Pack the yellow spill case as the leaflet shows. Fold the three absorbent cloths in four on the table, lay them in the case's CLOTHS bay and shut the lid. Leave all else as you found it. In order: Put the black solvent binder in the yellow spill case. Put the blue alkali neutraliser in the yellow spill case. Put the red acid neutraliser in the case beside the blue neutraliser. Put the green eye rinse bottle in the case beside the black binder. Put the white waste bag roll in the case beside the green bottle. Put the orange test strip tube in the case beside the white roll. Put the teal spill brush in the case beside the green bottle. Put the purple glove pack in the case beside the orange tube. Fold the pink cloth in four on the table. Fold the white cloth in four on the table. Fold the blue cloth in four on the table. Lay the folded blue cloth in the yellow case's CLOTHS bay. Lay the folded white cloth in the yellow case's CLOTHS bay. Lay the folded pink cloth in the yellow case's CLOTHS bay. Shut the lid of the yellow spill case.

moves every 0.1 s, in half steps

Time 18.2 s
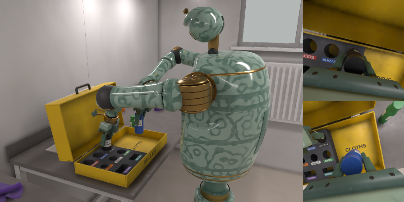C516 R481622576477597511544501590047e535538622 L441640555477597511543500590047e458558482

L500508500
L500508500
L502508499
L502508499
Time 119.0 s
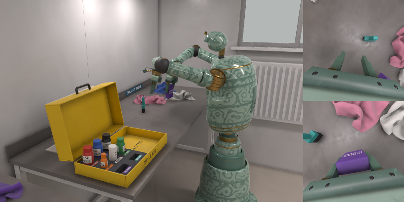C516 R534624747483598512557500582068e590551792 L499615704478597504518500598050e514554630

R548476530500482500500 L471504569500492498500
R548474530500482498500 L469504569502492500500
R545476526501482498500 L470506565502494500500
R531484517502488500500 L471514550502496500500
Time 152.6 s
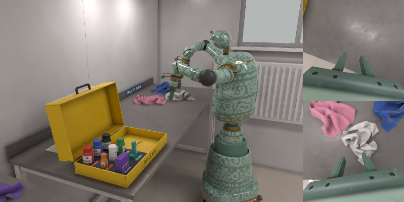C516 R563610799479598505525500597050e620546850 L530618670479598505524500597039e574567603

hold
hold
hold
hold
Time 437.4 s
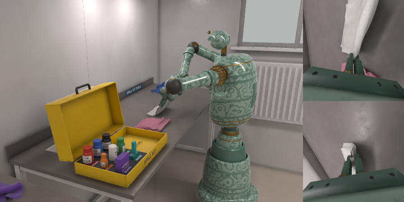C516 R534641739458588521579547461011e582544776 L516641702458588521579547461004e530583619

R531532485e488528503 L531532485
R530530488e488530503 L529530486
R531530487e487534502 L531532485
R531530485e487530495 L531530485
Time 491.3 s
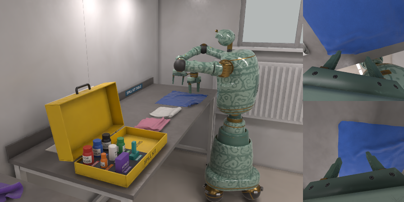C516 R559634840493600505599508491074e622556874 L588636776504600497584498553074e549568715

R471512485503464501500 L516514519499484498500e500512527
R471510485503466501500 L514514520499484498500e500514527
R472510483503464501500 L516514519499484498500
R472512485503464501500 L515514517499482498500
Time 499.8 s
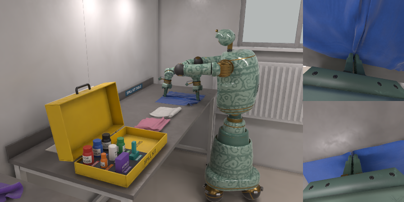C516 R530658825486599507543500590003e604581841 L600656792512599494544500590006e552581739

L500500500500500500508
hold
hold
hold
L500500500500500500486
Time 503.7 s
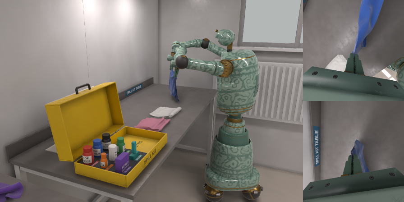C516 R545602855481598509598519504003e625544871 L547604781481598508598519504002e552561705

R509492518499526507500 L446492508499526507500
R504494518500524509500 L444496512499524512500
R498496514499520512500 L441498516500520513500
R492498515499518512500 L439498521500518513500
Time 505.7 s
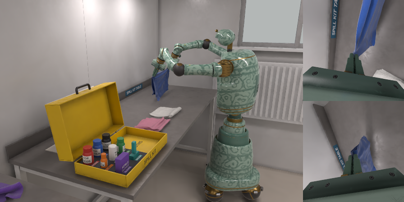C516 R539603865461590520580544460003e629546877 L504604796460590519581544461002e549577720

hold
L500496500
hold
L503498501
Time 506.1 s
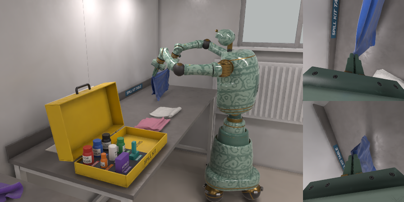C516 R539603865461590520580544460003e629546877 L504604796460590519581544461002e549577720

hold
hold
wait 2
R499502503 L498492501
R496504502 L496484502
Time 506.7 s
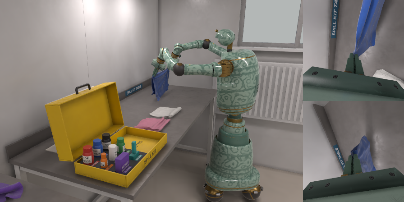C516 R539603865461590520580544460003e629546877 L504604796460590519581544461002e549576720

R495508503 L495476504
R493512504 L495474504
R495516503 L497480504
R498520501498500501500 L501488502
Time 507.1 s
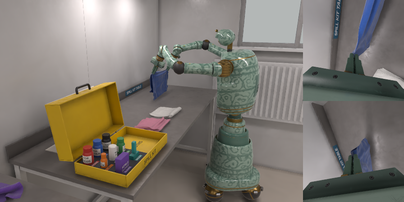C516 R537606866461590520580544460003e627548876 L503599797460590519581544461002e549574722

R504524498 L505504497500502500500
R511526495 L513518494
R518524491 L518520491
R522516489 L522514489
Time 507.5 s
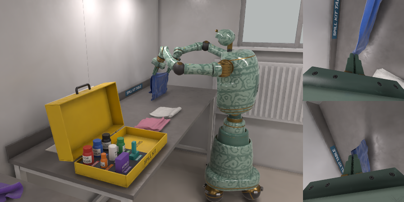C516 R539612865460590519580544460003e628550878 L505602796460590520580544460002e549575720

R527506487 L527508487
R531502485 L531504485
R532500484 L532500484
R533500486 L531500482
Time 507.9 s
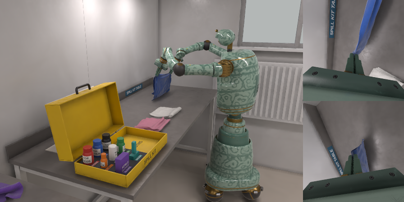C516 R545613862460590519580544460003e631549881 L511603793460590520580544460002e549576715

R532500484 L531500485
R532500484 L532502484
R532500484 L532502484
R531500485 L531500485
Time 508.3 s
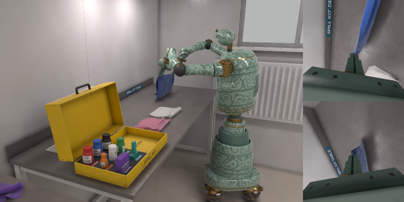C516 R552613859460590519580544460003e635547883 L518603790460590520580544460002e549576710

R529500486 L529500486
R525500488 L525500488
R518500491 L518500491
R513500494 L513500494
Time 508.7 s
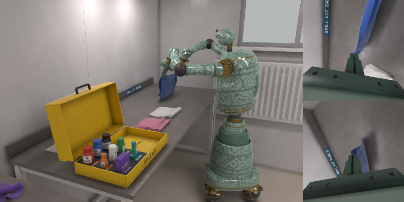C516 R557613856460590519580544460003e637546884 L523604787461590520580544460002e550575707

hold
hold
R502498499
L502498499
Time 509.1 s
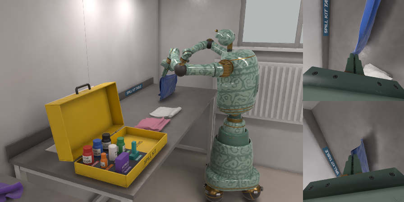C516 R558613856461590519580544460003e637546884 L523604787461590520580544460002e550575707

hold
hold
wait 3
R500500500 L498506501
R496502502 L495516503
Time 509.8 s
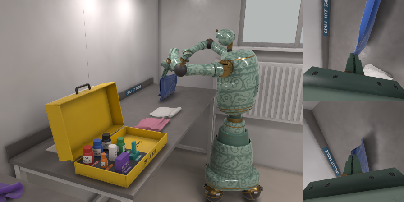C516 R557613856461590519580544460003e637546884 L523605787461590520580544460002e550575706

R495504503502500499500 L490526503
R495504503 L490532503
R498506501 L495534503499498503500
R502510499 L500534500
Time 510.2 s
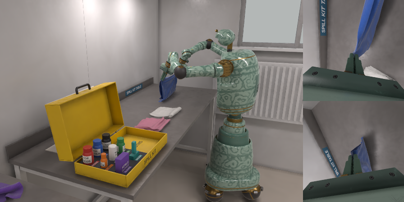C516 R556615856461590520581544460003e636546884 L521612788460590519580544460002e550579707

R509516496501498502500 L511530495501500502500
R514522493e504502505 L519530489
R518524491501500502500 L525530488501500502500
R520524490501502502500 L525530488
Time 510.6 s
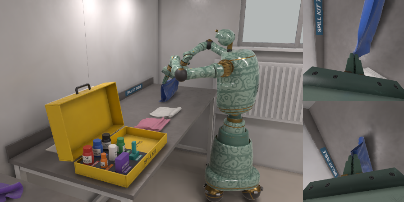C516 R559620855460589520580545461003e637547884 L525619786459589520580545461002e551583704

R522526491 L525530488501500502500
R524526490501500502500 L527530487
R525526488 L527528487
R527528487 L527528487
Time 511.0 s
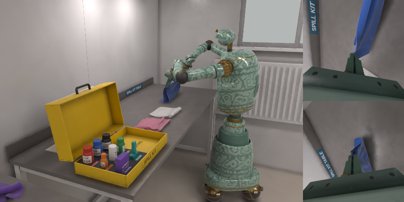C516 R564626853459589521580546461003e637549885 L531625783459589520580546461002e552587700

R525528488 L525528488501500502500
R525528488501500502500 L525528488
R527528487 L526528485
R527526487 L527528487499502503500
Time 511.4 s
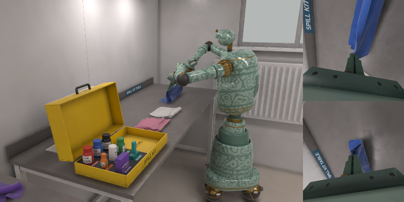C516 R570632850458588521580547462003e637552886 L536632780458588521579547461002e553590697

R525528488501500502500 L525530488
R525530488 L525530488501500502500
R525528488501500502500 L525528488
R525528488502502504500 L527528487501500502500
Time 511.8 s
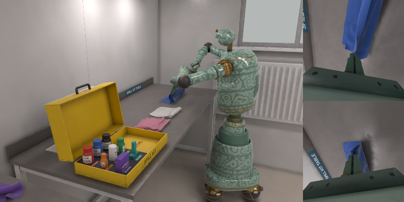C516 R575638847457588522579548462003e636555887 L542638777457588521579548461002e555593695

R527528487 L527530487502500504500
R527530487501500502500 L524530486
R524530486 L522528487
R523530489499500503500 L523530489499500503500
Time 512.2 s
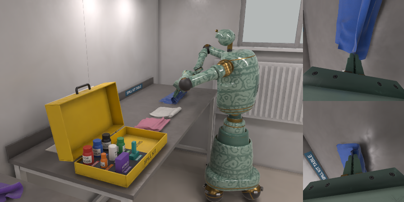C516 R580645844456587522578549462003e634559887 L547645775455587522578550462002e556597692

R523532489 L523532489
R522532489 L522532489
R520528490 L520530490
R518524491 L516524492
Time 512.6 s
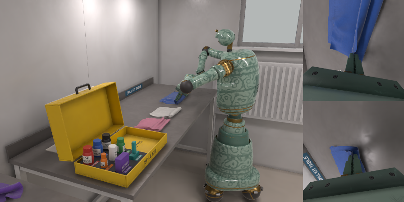C516 R585652842455587522578550462003e632563886 L551651773455586522578550462002e558601691

R514518493 L513518494
R509512496 L509512496
Re495500494 L505506497
hold
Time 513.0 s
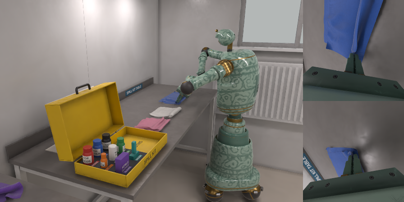C516 R586654841455587522578550462003e631565886 L553654772455586522578550462002e559603690

hold
hold
R503498501500500500510 L502498499499502498510
R505498497499500498511 L504498498499502498512
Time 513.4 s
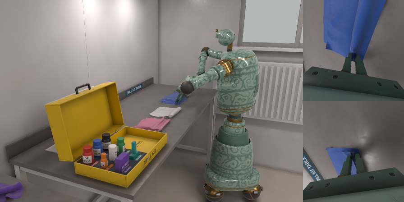C516 R587654842456587522578549462014e631565886 L553654772455587522578549461014e559603690

R505498497 L504498498499500498500
R505500497499500498508 L504500498498500496508
R506500499498500496500 L502500499500500496500
R505498497 L502500499
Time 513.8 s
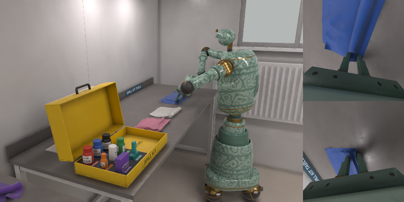C516 R588654841458588521579547461022e631565886 L553654772458588521579548461022e559602690

L504500498499500498500
hold
hold
L500498500
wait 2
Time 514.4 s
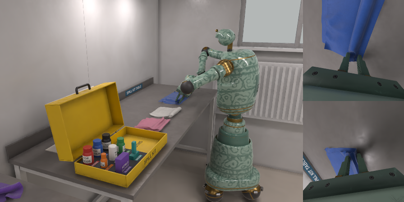C516 R588654841458588521579547461022e631565886 L554654772458588521579547461022e559602690

hold
hold
R508498494497500495500 L511498495498500496500
R519496489496500491503 L520498490496500493503
R531494485494500487500 L529496486494500487500
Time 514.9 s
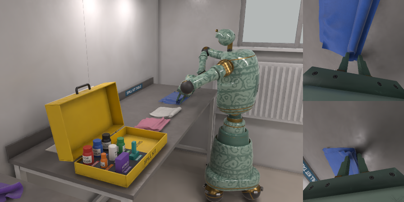C516 R591653839462590519581543460025e632564886 L556653770461590519581543460025e559602689

R536492482492500484503 L534492483492500484500
R534486483491500482500 L535486485491500482500
R531480485491500482500 L533478486491500482500
R529472486491500482500 L530470488491500482500
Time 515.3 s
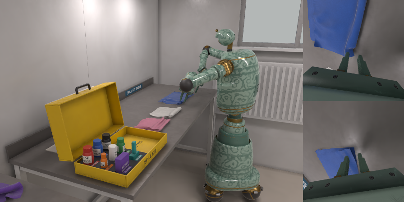C516 R598650836474596513586529458027e634562887 L564650767474596513586530458025e558598690

R525466488491500482500 L525464488491500482504
R518462491491500482500 L518462491491500482500
R513460494491500482504 L513458496492500484500
R507460496494500483500 L508458498492500484500
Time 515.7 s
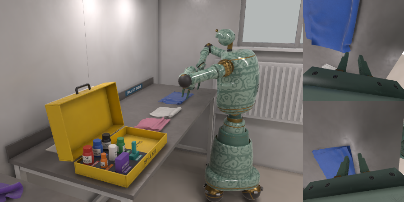C516 R601642834487599507589515456031e638557889 L567641765486599507588516456029e555591691

R502460499495500485508 L506458499492498484506
R492466502494494487500 L501466502494492487500
R482472504496488491505 L498472505496486491505
R473480509497482495500 L497482508497482495500
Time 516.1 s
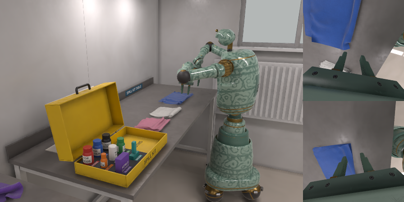C516 R599635835495600503592506462040e639553889 L567635766494600503592507462040e553584693

R465486510500478496505 L497486508498478496505e494494510
R461488512501476497500 L495488509501476497500e495494509
R461490512499476498505 L494490510501476497504e496490511
R463490511499476498500 L494488510499476498500
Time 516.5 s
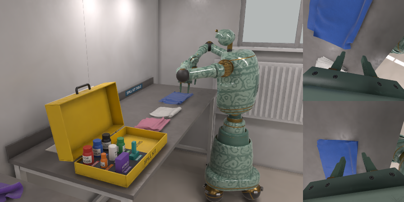C516 R590632837497600501598504479050e638552887 L566633768496600501598504479049e552582696

R462490509501476497505 L496488511499476498505
R461488510501476497500 L496488511501476497500
R461488512499476498505 L495490509500476496505
R461488512499476498500 L494490510498476496500
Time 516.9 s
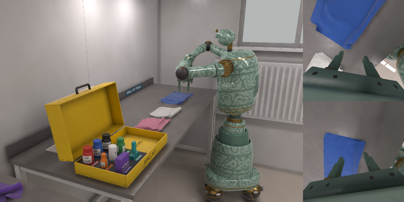C516 R582630840499600501600501497060e635551884 L565630770498600500600502497059e552579698

R461490512499476498503 L496488511499476498504
R467490510499478498500 L497490508502480499500
R473492509500482500500 L496492506501482497500
R478492506502488499500 L498494505499486498500
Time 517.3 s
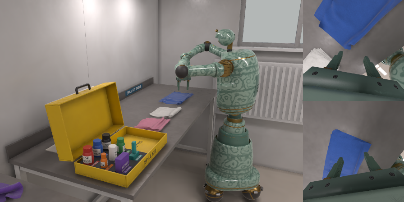C516 R575628842500600500599500512063e631551882 L564629772500600500599500512063e551577700

R485494505502492499500 L500494504500492500500
R492496502500494500500 L499496503500496500500
R500500500500498500503
hold
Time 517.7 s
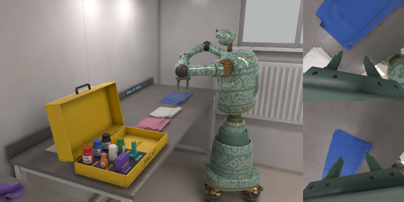C516 R573628843501600500599499515066e630551881 L563628772500600499599500515063e551576701

hold
R500498500
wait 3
R491504495500494500500 L504504505501494502503
R480508492500486500503 L508508512501486502505
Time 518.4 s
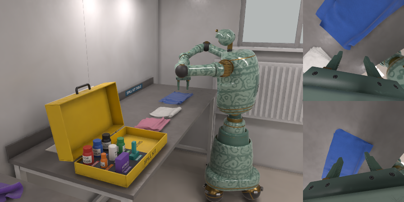C516 R572629842501600501598499518066e629551880 L564629773499600500598501518069e551576701

R468512489498480501500 L511512517503480501500
R460516486499474503504 L512516521504474503500
R455518486501472502500 L516518523504472503500
R453518485500470500503 L515518526504470503504
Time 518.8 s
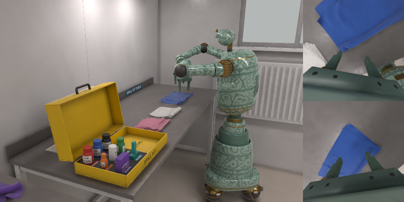C516 R563632839500600500593500537073e623555875 L567632778497600502593502537073e550576706

R453518485500470500500 L515518526504470503500
R453520485499470503500 L515518526504470503500
R454520483499470503500 L516518528504470503500
R457520481501470502504 L514520529504470503505e498512532
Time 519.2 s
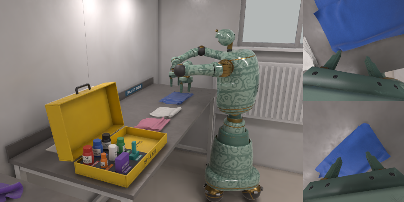C516 R552637836500600500582500557077e616560867 L570637784495600503582503557078e549577713

R462520476501470502500 L513520531504470505500e499514534
R468522471501470502503 L511522537504470505500
R475522468501470502500 L511522541504470503500
R479522466500470500503 L509522542505470502505
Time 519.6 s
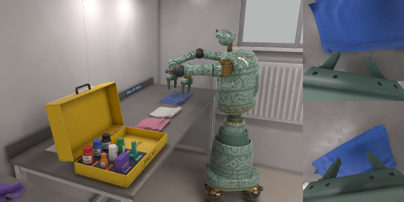C516 R546642830500600500567500575083e610565858 L572642792492600504566503575083e549579722

R480524463500470500500 L509524542505470502500
R480524463499470503500 L509524542505470502500
R482526464499470503500 L509526540505472502500
R485530469501474502500 L506530535505476502500
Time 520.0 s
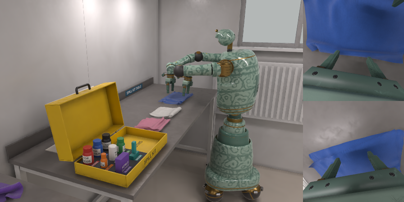C516 R541648822500600499548501588083e606571849 L574648801490599505548501588082e551582732

R490536480500484500500 L504534522503484501500
R496538491500494500503 L503536510501494502503
R499532498 L504532503
R500524500 L503524501
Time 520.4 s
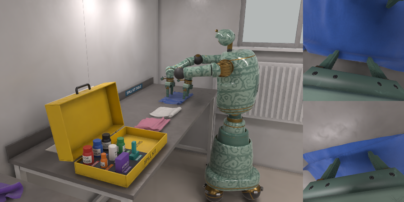C516 R540655820500600499544500590086e605577845 L574655803489599505544501590085e552586735

R500512500 L502512499
L499504498
hold
R502498499
hold
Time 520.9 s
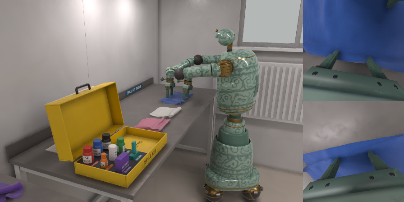C516 R540656820500600500544500590086e604578845 L574656803489599505544500590085e552588735

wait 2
R502502499 L502500499
R500504500 L502504499
R500506500 L500506500
R502506499 L500506500
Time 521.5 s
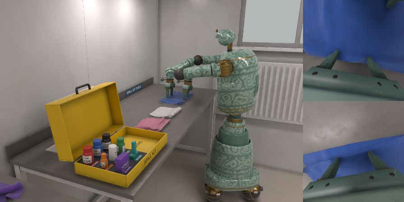C516 R540657820500600500544500590086e604579844 L574657803489599505544500590085e552588735

R502506499 L500504500
R500506500 L500506500
R500506500500500500497
R500506500
